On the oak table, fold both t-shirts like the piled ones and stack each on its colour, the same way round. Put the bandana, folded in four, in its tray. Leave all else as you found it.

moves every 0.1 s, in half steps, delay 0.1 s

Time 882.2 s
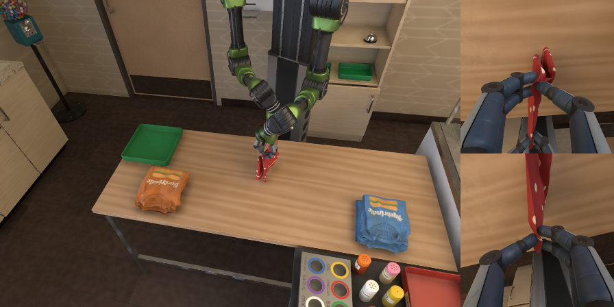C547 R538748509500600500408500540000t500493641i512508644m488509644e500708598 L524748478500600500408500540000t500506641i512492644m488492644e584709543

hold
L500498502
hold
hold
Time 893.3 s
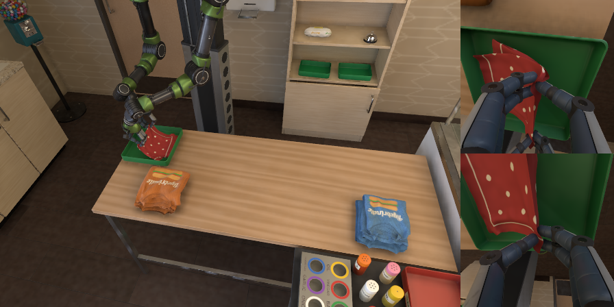C547 R373777567513599497403513522000t500493641i512508644m488509644e382709651 L365777534513599497403513522000t500506641i512492644m488492644e449703576

R475518508500500498500 L474518506498500498500
R477518508498500498500 L478516506
R478516506498500498500 L478514506498500498500
R480514506 L480514506
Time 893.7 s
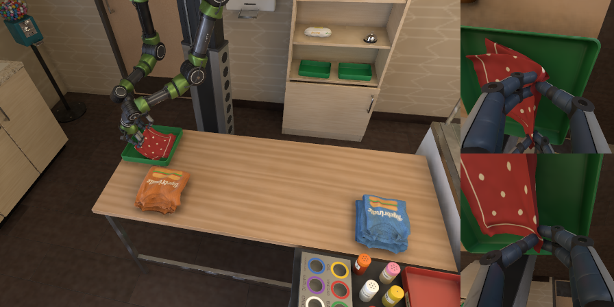C547 R368780568514599497404514522000t500493641i512508644m488509644e382709649 L361780535514599497404514522000t500506641i512492644m488492644e444701574

R484512505500500498500 L482512506500500498500
R486510505 L486512503
R492508505 L492508503
hold
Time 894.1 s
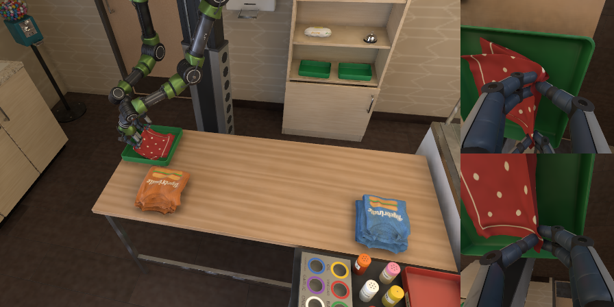C547 R366782568515599496404516522000t500493641i512508644m488509644e381709648 L358782536515599496404516522000t500506641i512492644m488492644e440699573

hold
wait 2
R500502502500500502500 L500502502500500502500
R498506502501500506500 L498504502500500504500
R496508502501500508500 L496508502501500508500
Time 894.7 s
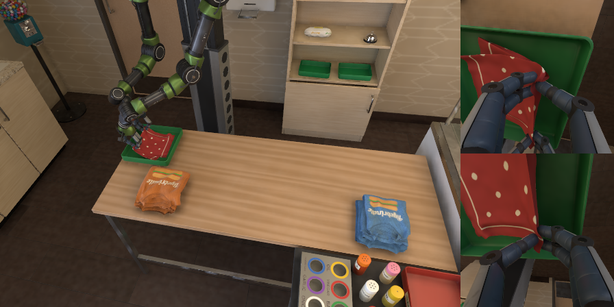C547 R365783569515599497404515522000t500493641i512508644m488509644e381709648 L358783536515599496404515522000t500506641i512492644m488492644e439699573

R496508504503500508500 L496508500501500508500
R496508504503500508500 L496510500503500510500
R496510502503500508500 L496508500503500510500
R496510502501500510500 L496510500503500510500
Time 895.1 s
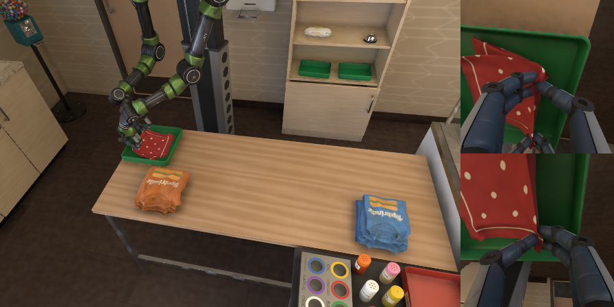C547 R364784569511599498403511523000t500493641i512508644m488509644e381709648 L356784536510599497403511523000t500506641i512492644m488492644e440699573

R494510503501500510500 L496508500501500510500
R496510504501500510500 L496510502501500508500
R496508502501500508500 L496508502501500508500
R498506502501500506500 L498506502
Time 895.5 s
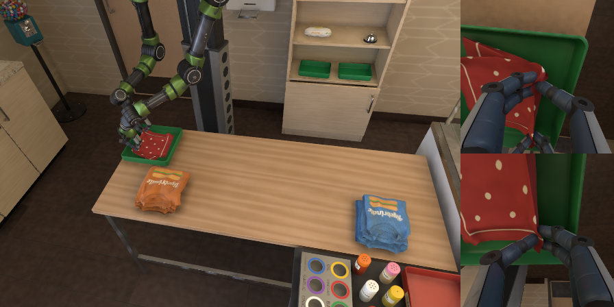C547 R363786569505600499403506523000t500493641i512508644m488509644e381709648 L355786536506600498403506523000t500506641i512492644m488492644e441699573

hold
L500500500500500502500
hold
hold
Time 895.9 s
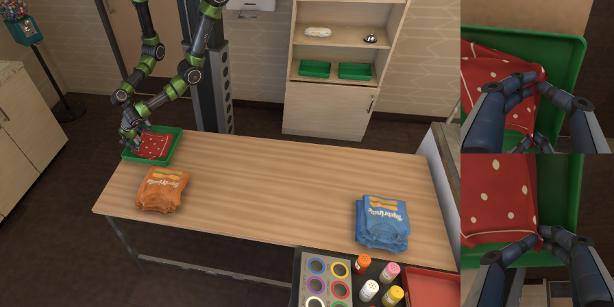C547 R362787569504600499403504523000t500493641i512508644m488509644e381709648 L355787536504600499403504523000t500506641i512492644m488492644e441700573

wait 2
R502486502503500506500 L504486502503500506500
R504472502503500512500 L504472502503500512500
R504462502503500516500 L506462499503500516500
R506456501504500518500 L506456499504500518500
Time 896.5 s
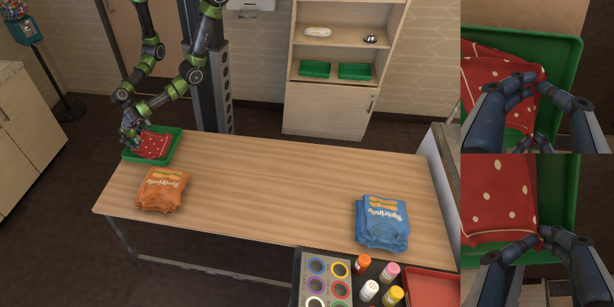C547 R362784569499600500403499523000t500493641i512508644m488509644e382709650 L355784536499600500403499523000t500506641i512492644m488492644e444701574

R506454501504500518500 L506454499504500518500
R504452502504500518500 L504452500504500518500
R504450502504500520500 L504450502506500520500
R502448502504500520500 L502448500506500520500
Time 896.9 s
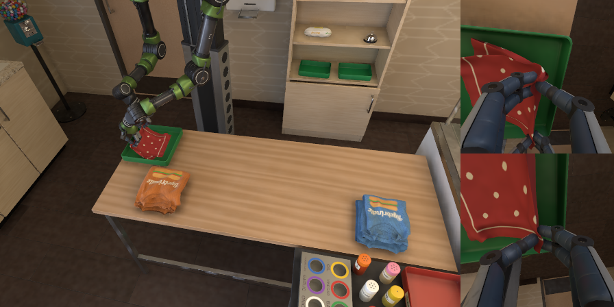C547 R363777569489599502403489522000t500493641i512508644m488509644e382709652 L355776536489599502403489522000t500506641i512492644m488492644e450704576

R502446502506500522500 L502446500506500522500
R502442502506500522500 L500442500504500522500
R498440502506500522500i500482491 L498440502504500522500
R496436502504500522500 L494436503504500522500
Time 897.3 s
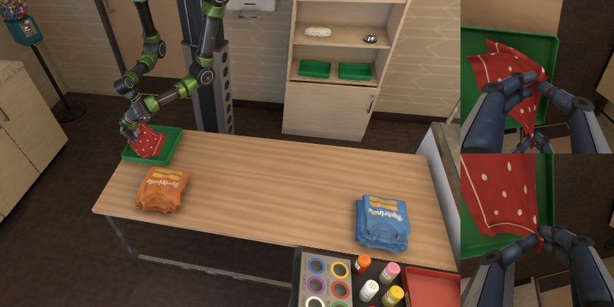C547 R363769569479598505405479522000t500494641i512508644m488509644e382709653 L355769536479598505405479522000t500506641i512492644m488492644e454705577

R492436505504500524500 L492436503506500524500
R488436505506500524500 L488436503506500524500
R486440505506500524500 L486440505506500524500
R486446505506500524500 L484446505506500524500
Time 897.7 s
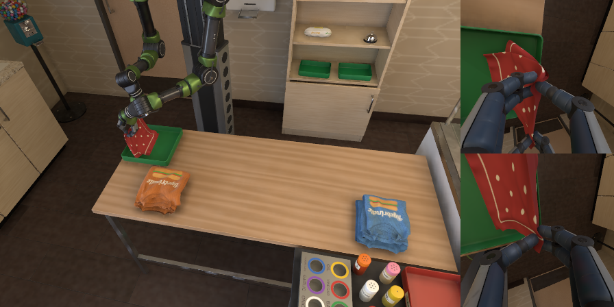C547 R360758570466594508409465521000t500494641i512508644m488509644e382709653 L353758537466594508409465521000t500506641i512492644m488492644e458706579

R484454505506500526500 L482452504506500526500
R480458506506500526500 L478458504506500526500
R475462508506500526500 L474462506506500528500
R471464509506500528500 L471466509506500528500
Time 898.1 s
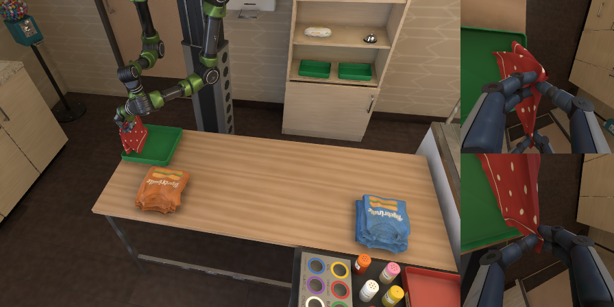C547 R357751570454588511414452520000t500494641i512508644m488509644e381709652 L349751538454588511414452520000t500506641i512492644m488492644e460707580

R467468511506500528500 L467468509506500528500
R465472511504500528500 L465474509504500526500
R467478511504500526500 L465480509504500526500
R469486511506500524500 L467486509504500524500
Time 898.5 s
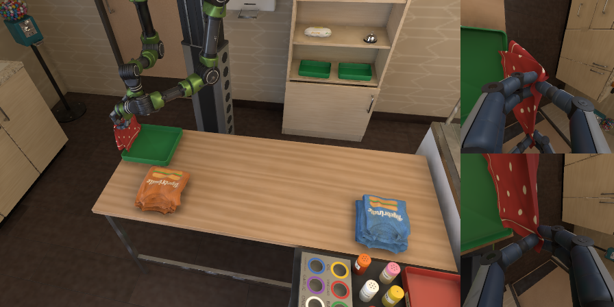C547 R351746572441580513422440518000t500494641i512508644m488509644e381709652 L343746539442580513422440518000t500506641i512492644m488492644e459707580

R471492509506500522500 L471492509506500522500
R473498508506500520500 L472496506506500520500
R475502508504500520500 L474500506504500520500
R477504508504500518500 L476502506504500520500
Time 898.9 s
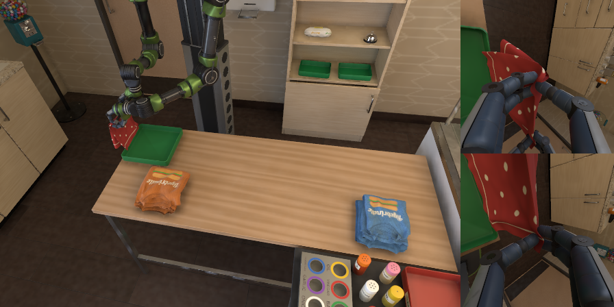C547 R347745573434573515428432516000t500494641i512508644m488509644e381709651 L339745540434574515428432517000t500506641i512492644m488492644e458706579

R479508508504500518500 L478506506504500518500
R481508508503500516500 L480506506503500516500
R485510507503500512500 L484508503503498512500
R488510505501500508500t500520488 L488508503
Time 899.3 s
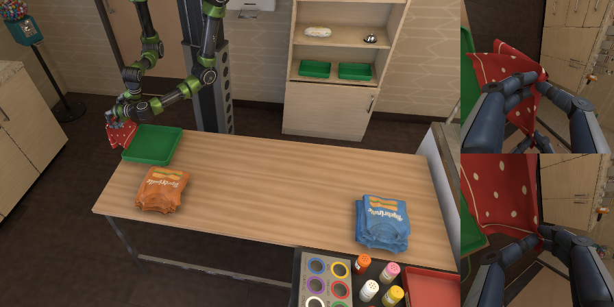C547 R342746574427566517436425515000t500494641i512508644m488509644e381709652 L335746541427566517436425515000t500506641i512492644m488492644e456706578

R492514505i500481491 L492512503501500506500
R494516505 L494514503500500504500
R496520504500500502500 L496518502
R498522502m500481490 L498520502
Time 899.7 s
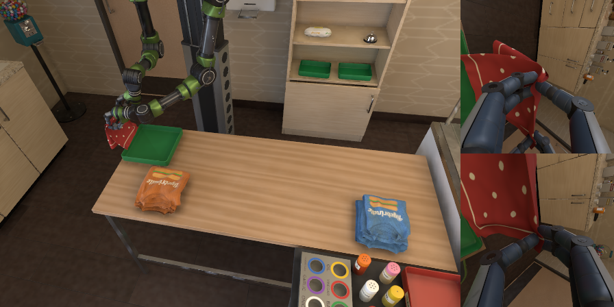C547 R341749574426564517437424515000t500494641i512508644m488509644e381709652 L333749541425564517437423514000t500506641i512492644m488492644e455705577

R500518502 L500516502
hold
hold
R502502504
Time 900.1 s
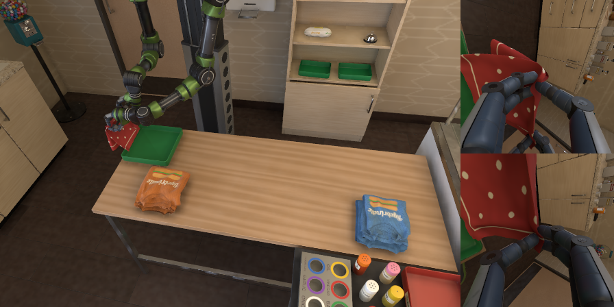C547 R341751574425564517438423514000t500494641i512508644m488509644e381709653 L333751541425564517437423514000t500506641i512492644m488492644e454705577

L502500502
hold
hold
hold
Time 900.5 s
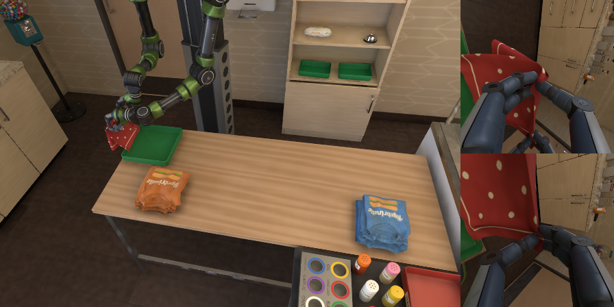C547 R341751574425564517438423514000t500494641i512508644m488509644e381709653 L333751542425564517437423514000t500506641i512492644m488492644e454705577

hold
hold
hold
hold
